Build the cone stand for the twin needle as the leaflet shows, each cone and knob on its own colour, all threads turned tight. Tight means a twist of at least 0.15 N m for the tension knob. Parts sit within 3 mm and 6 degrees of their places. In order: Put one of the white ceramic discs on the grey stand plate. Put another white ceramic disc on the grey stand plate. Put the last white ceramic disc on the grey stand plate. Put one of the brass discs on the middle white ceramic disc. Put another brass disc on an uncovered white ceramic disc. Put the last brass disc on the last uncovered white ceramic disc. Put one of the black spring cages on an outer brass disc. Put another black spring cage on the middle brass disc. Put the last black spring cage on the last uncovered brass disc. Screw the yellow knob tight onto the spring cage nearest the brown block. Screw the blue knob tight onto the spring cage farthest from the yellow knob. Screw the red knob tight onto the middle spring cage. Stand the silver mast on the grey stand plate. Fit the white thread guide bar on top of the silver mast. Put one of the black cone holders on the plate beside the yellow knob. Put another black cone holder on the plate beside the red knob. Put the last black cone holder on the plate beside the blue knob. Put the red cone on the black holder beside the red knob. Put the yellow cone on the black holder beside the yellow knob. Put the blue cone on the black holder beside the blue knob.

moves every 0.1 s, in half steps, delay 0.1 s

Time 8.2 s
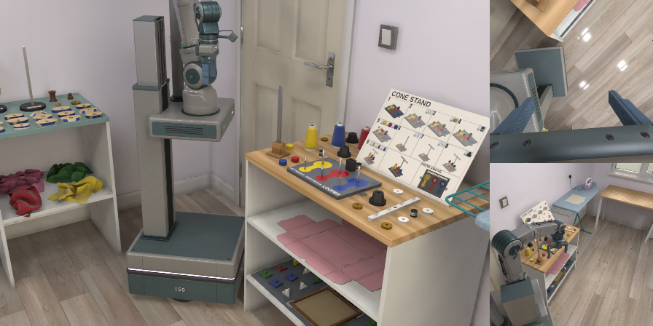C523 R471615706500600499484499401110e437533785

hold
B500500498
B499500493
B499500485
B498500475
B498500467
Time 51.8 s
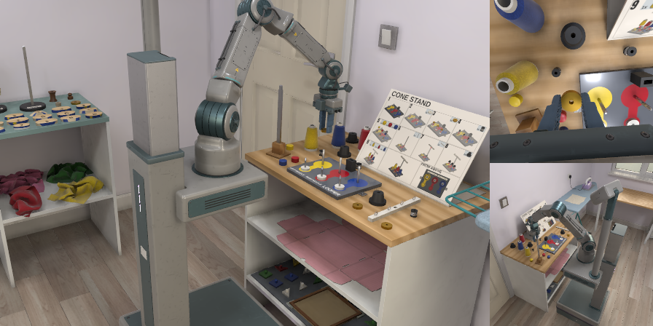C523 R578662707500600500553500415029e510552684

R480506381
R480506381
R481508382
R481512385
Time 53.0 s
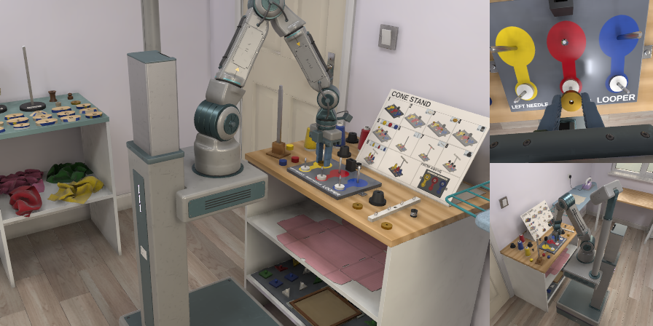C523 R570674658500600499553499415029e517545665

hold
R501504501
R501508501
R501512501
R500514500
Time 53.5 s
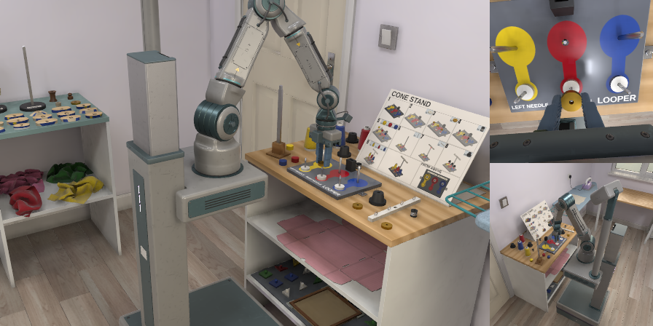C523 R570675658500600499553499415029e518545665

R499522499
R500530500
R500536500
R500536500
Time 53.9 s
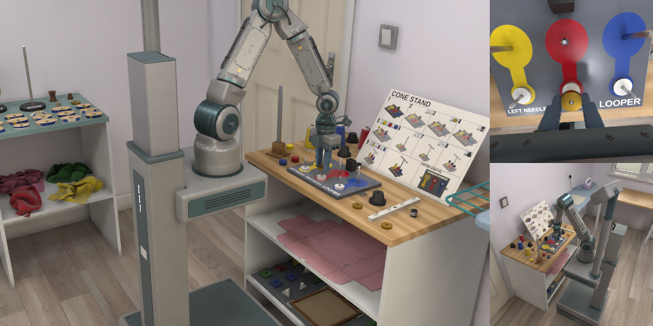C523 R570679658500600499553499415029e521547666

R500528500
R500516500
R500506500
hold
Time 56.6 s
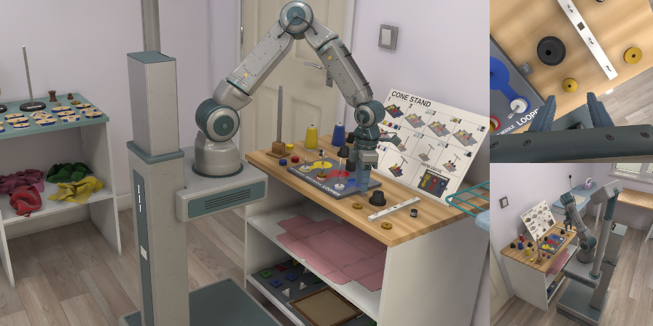C523 R594673608500600500505500400046e542555649

R548516399499530499500
R543524412499526499500
R534532426500522500500
R522538451500514500500
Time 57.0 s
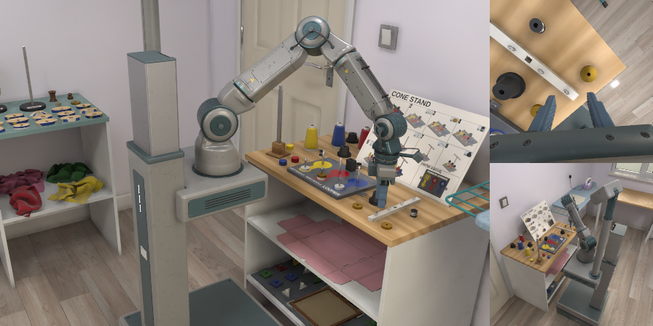C523 R604676588500600500485500401046e554566640

R513540473500508500500
R506526492
hold
R500500500499500499500
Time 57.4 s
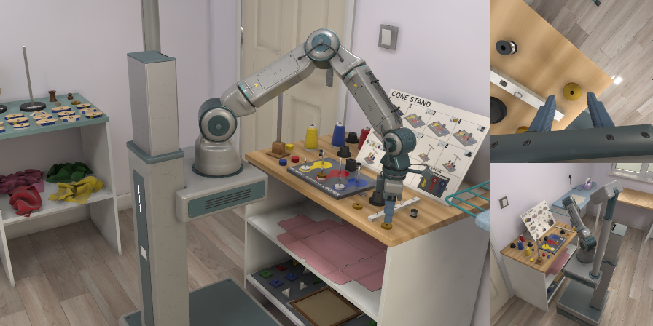C523 R607683581499600500478500402046e560573634

hold
hold
R500514500
R499528499
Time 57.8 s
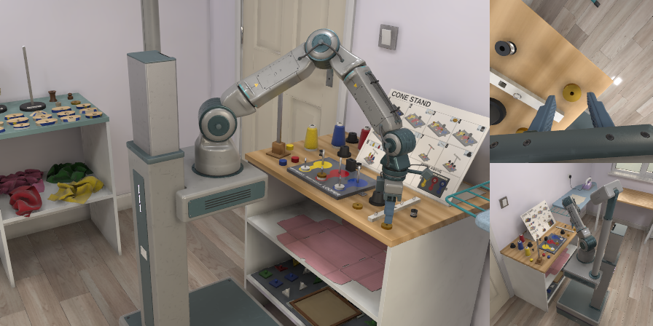C523 R607683581500600500478500402046e560573635

R500534497
R500528500
R500518500
R500510500
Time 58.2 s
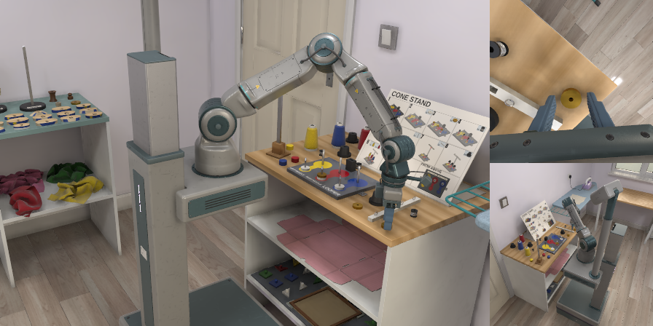C523 R607689581500600500478500402046e562576633

hold
hold
R500500500500500500460
R500500500500500500460
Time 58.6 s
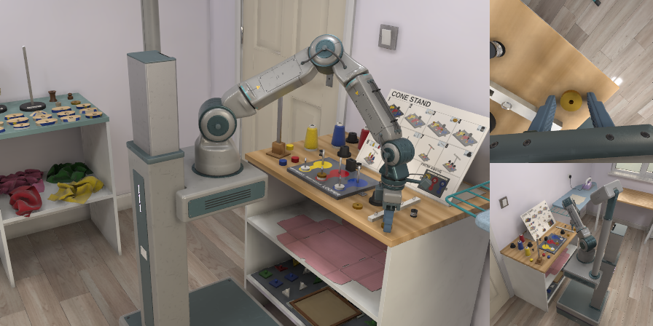C523 R607690581500600500478500402046e562576633

R500500500500500500462
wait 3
R500476503
R496452510500496500500
R487436532500486500500e467454532
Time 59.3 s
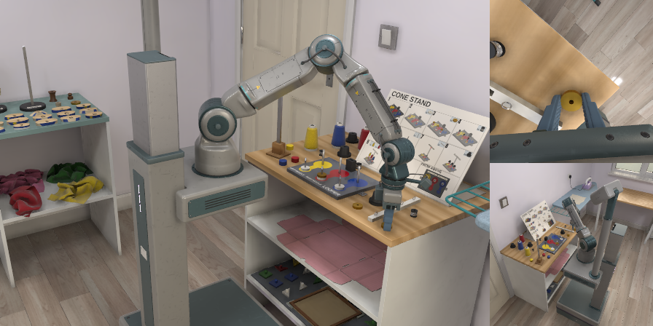C523 R607689581500600500478500402030e562576633

R473440559500476500500e457444544
R464452584500468500500e447440551
R458464595500464500500
R457474599501462501500
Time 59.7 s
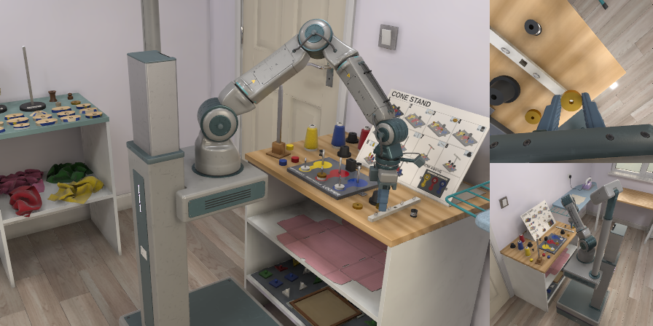C523 R603678591500600500492500400030e553565641

R457476599501462501500
R457476599500460500500
R457478599500460500500
R457480599500460500500e440464538
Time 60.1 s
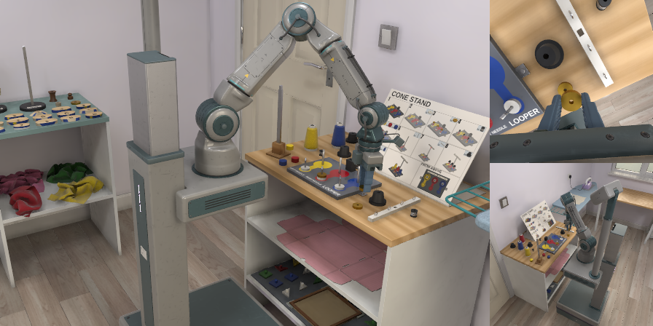C523 R594673611500600500519500402029e541554649

R458484598501462501500e443470535
R461494590501466501500
R466506577499470501500
R476518553500478500500
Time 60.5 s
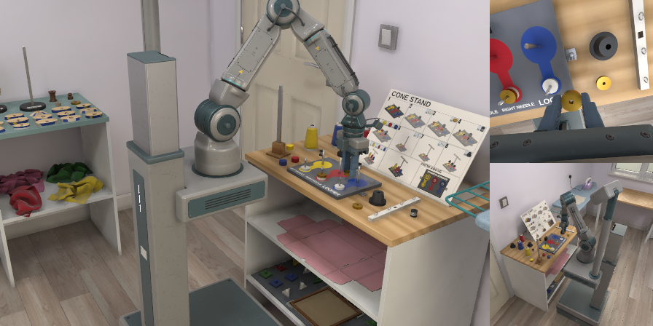C523 R586670631500600500544500410029e529548655

R486524535500486500500
R494518514
R498508504
hold
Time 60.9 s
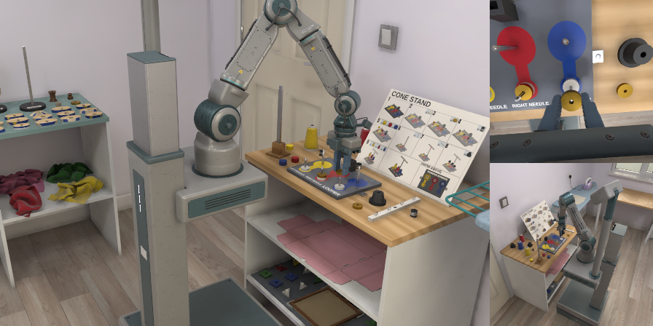C523 R582674639500600499554500416029e528548658

hold
hold
R500504500
R500508500
R500512500
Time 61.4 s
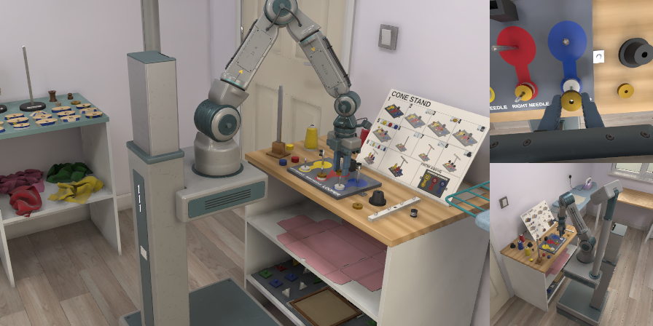C523 R582674639500600500553500415029e528548658

R501514499
R500522500
R500530500
R500536500
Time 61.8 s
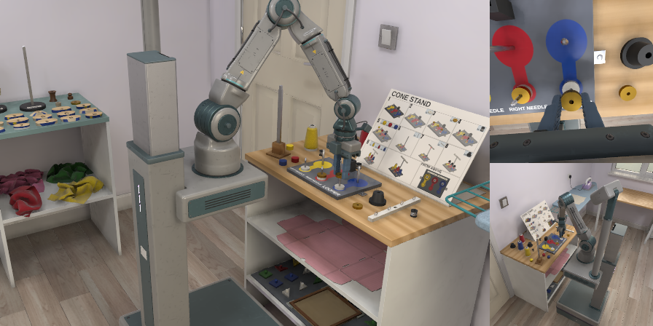C523 R582677639500600500553500415029e531549658

R500536500
R500528500
R500516500
R500506500
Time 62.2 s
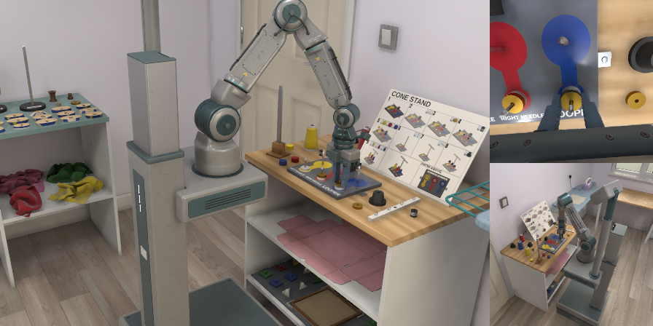C523 R582684639500600499553500415029e536553658

hold
R500500500
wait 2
R500500500500500500517
hold
